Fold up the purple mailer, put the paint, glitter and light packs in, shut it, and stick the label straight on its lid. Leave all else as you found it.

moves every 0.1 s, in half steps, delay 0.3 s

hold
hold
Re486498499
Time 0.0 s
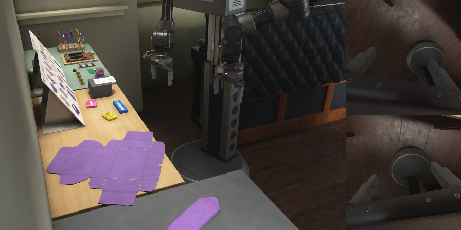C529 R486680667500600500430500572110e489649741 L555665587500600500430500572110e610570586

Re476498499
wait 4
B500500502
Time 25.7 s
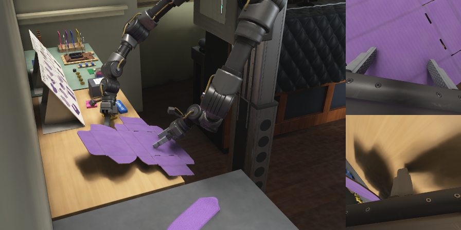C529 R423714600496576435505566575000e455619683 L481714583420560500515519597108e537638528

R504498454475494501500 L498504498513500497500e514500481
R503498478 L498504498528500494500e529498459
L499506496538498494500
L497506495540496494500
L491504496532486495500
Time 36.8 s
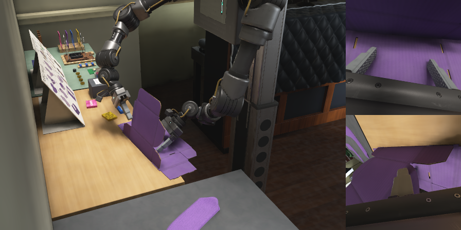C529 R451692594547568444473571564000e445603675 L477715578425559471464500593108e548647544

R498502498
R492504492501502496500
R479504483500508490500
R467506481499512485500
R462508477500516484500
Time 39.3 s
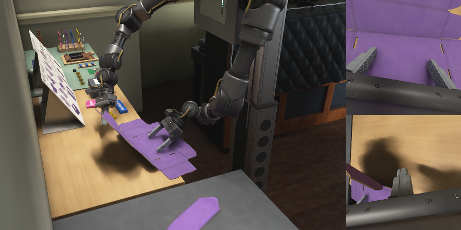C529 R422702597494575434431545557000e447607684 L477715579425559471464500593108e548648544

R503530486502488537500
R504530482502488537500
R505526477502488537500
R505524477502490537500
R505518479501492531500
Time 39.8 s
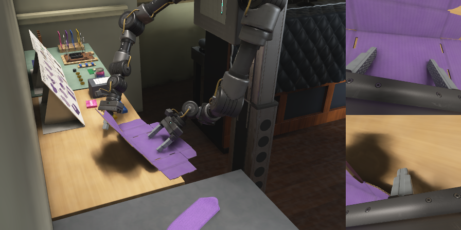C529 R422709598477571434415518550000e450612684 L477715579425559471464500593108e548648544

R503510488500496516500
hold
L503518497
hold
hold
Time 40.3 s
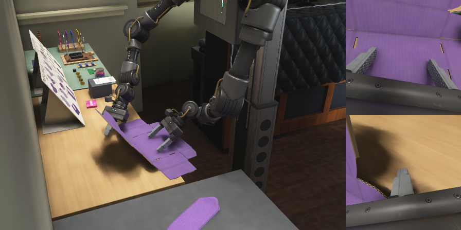C529 R424713594464564432410494543000e456620679 L477715579425559471464500593108e548648544

hold
R496504499
hold
hold
hold
R534504522505502497500e493492521
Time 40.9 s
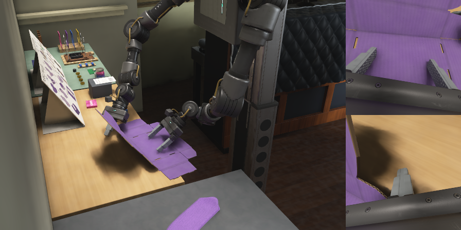C529 R424714594464564432410495543000e456620679 L477715578425559471464500593108e548648544

R572506545510506492500e491486543
R602498557520508484500e485476552
R611488543526510477500e482472537
R605476509530510476500e479472502
R589472477531508478500e481478465
R566476453526506485500e491490441
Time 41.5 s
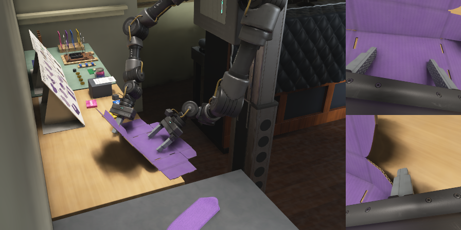C529 R438713602466572439411497546000e453616688 L477715579425559471464500593108e548647544

R547488445517504489500e500502433
R527504440510504494500
R512514437507502495500
R498520444 L502518498
R493520456504500499500 L503514497
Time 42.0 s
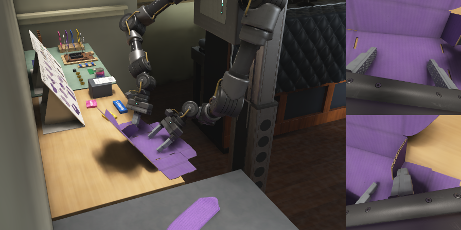C529 R456709596473586457414499551000e452614676 L477715578425559471464500593108e548647544

R511510480 L505494497
R533498499500500498500e503504497 L515472499501502494460e488494479
R549498502501494486500 L542464505502510492460e510496463
R550506495502486474500 L581472512504522491460e553506454
R551512484503482466500 L606486513504528491460e597512450
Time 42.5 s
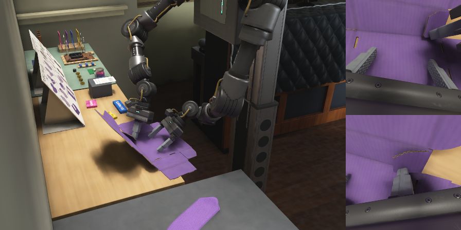C529 R457712586474588460415498552000e455617667 L478715578426560471464500593108e549647544

R549516484503482466500 L610490512504530491460e613510451
R533526489503488476500 L608494511502530490460e619504454
R513538497 L603504515502528492460e605498460
R502532502 L590530520501520496461
L577562523502510498500
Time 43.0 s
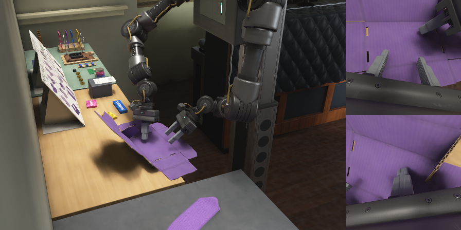C529 R469713584496591460411515543000e455617665 L496709581427566485480500598053e562648533

L553588518
L529594508
L485574486e485504513
L448546466e462496488
L446518466
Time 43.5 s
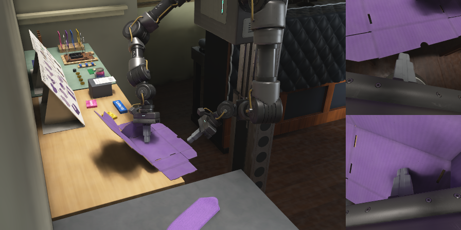C529 R470716584501591460411519541000e456618663 L517718585428569496494499600000e580649531

hold
hold
hold
hold
hold
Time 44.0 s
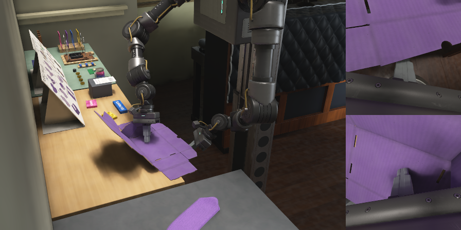C529 R470716584501592460411519541000e456618663 L510729581428569496494499600000e576649531

L497502497
L495502497
hold
L497502497
hold
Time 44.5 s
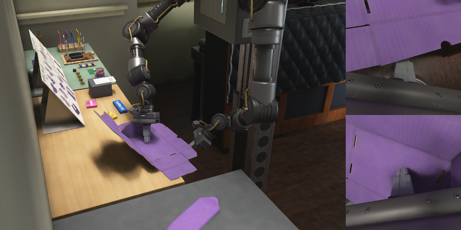C529 R470716584501592460411519541000e456618663 L511729581428569497494499600000e576649531

hold
L502462502501500496500
L505422503503500495500
L497400497504500493500e498484454
L480408487506500493500e486482454
L464424480506500489500e472478451
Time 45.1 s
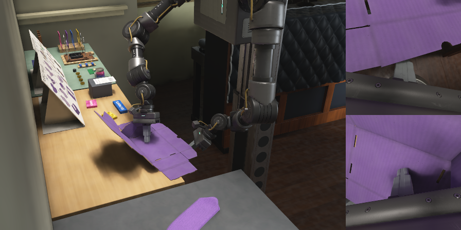C529 R470716584501591460411519541000e456618663 L511725581429570497494499600000e576648528

L456446476509500486500e465472445
L447464472512500484500
L441476469512500482500
L439490468512500484500
L445502470509500486500
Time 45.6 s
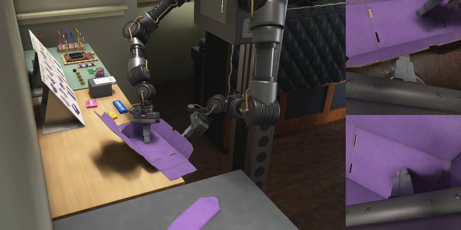C529 R470716584501592460411519541000e456618663 L507708578435576500494495600000e572644518

L455512474509500488500
L467514481506500491500
L498500500500500502500
L527488518493500513500e527520524
R498502498500500500510 L497504497500500498500e498500500
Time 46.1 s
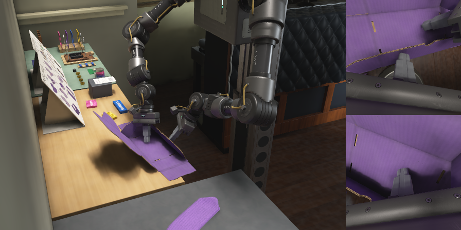C529 R470716583501591459411519541000e456618663 L495706572447584508493486599000e565636506

R498502500500500500505
hold
L495508495
R500502498
hold
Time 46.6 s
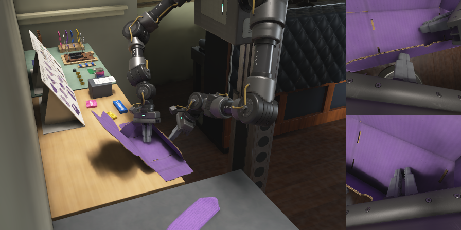C529 R471715583501591459411519541010e456618663 L495705572446584507493487599000e566636506

hold
R500504498
hold
R500510498
R500520498
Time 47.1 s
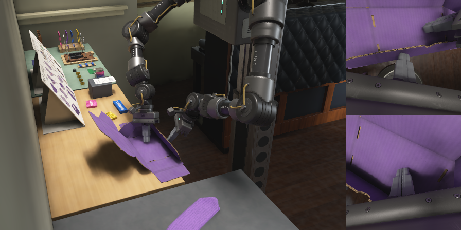C529 R470715583501591460411519541000e456618663 L495706571447585508493486599000e565636506

R500522498 L489502494500508500500
L476500489500516502500
L486496491498516508500
L510490502495508511500
L545498518492502517500e552524526
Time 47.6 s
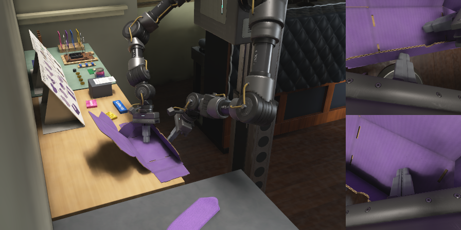C529 R470716583501591459411519541000e457618663 L494706571447585509496487599000e564635505

L562510524489500522500e573540551
L575522512490500518500e576536545
L576526490e566516518
L564522469490504506500e550496495
L546516459484512507500
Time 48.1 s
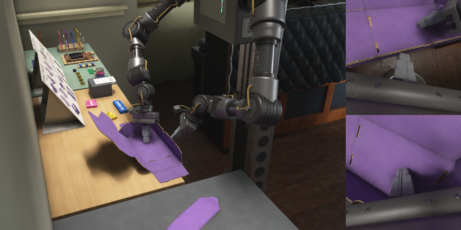C529 R470716583501591459411519541000e457618663 L502706574438578508503492600000e576640510

L529508451476520507500
L523508450474522507500
L521508449472522506500
L517510449474520507500
L502514455474520507500
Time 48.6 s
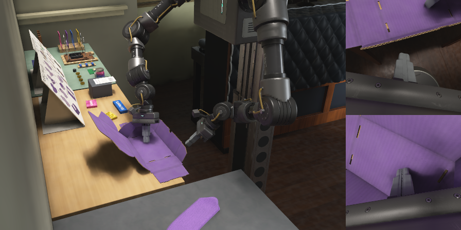C529 R470716583501591459411519541000e456618663 L514710567434575504510503599000e583638508

L483522464474522507500
L474522478478518505500
hold
hold
hold
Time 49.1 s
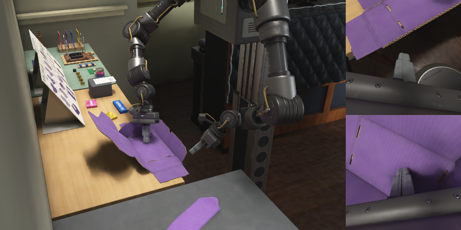C529 R470716583501591459411519541000e456618663 L516712556430571500527526593000e586635504

hold
hold
L498502498
hold
hold
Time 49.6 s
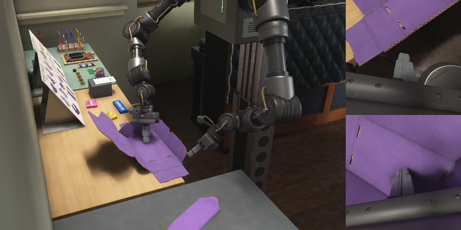C529 R470716583501591459411519541000e457618663 L515714555429570499530531590000e584635504

hold
L475498484504502493500e475484474
L455496472505504485500e455468455
L445490471509502479500
L456486484509500477500
L463482492509500479500
L466480495507500479500
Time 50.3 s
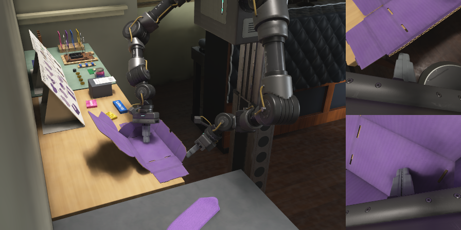C529 R470716583501591459411519541000e456618663 L511713553432573501532529590000e580632500

L467484499509500477500
L468486507509498477500
L471490510509498477500
L470490516509500477500
L467494530508500473500
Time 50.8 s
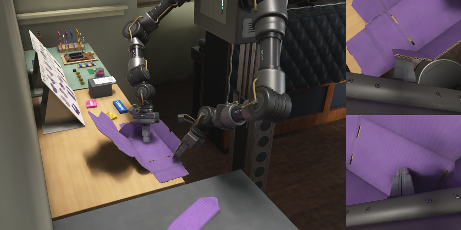C529 R470716583501591459411519541000e456618663 L502709551447585507536515592000e568624492

L465496546509498467500e400504537
L473504558508498463500
L486510556508498465500
L501516551505498468500
L509516541505500477500
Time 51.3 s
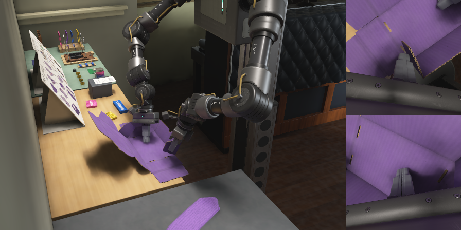C529 R470716583501591459411519541000e456618663 L495707558466593513537501593000e550624497

L509512526503500484500
L500508510
L478498499
L461488491500500502500
L457468482501496515500
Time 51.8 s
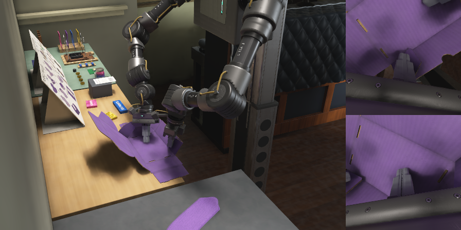C529 R470716583501591459411519541000e456618663 L495710568484597516535491593000e540626505

L468452477502490529500
L481442467502488537500
L488442461503488542500e581484438
L493452449503488542500
L501466439503486542500
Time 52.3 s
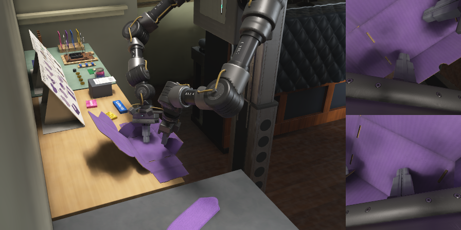C529 R469716583501591459411519541000e456618663 L488703565473595515532494594000e544624500

L507480430501486541500
L510490424501486541500
L509500422501486541500
L502508418501486541500
L484524413499490531500
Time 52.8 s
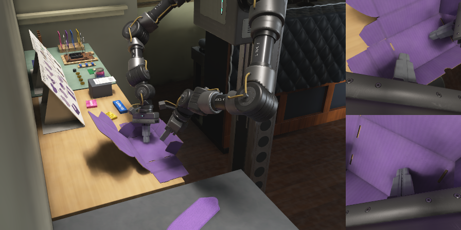C529 R470716583501591459411519541000e456618663 L488694552442580512523502597000e569621489

L467540409e501492494
L445552414e470494497
L432560428e453506508
L417562447e438522523
L406558463500500500500e425528535
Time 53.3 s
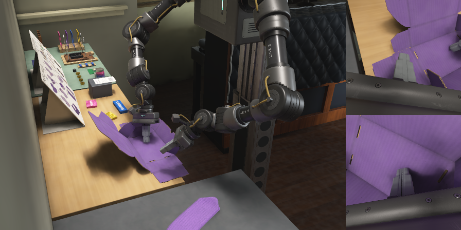C529 R470716583501591459411519541000e456618663 L487697534424565507514506599000e578621488

L398550490e416532549
L399540511e416530555
L431524516e442520539
hold
L498504498
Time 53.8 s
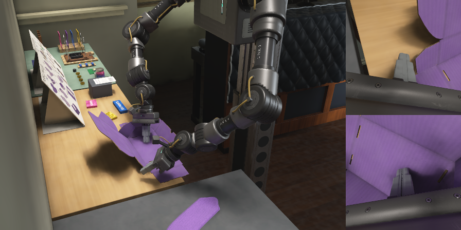C529 R470716583501591459411519541000e456618663 L467711522423564508514506599000e563626494

hold
hold
hold
hold
L496504499
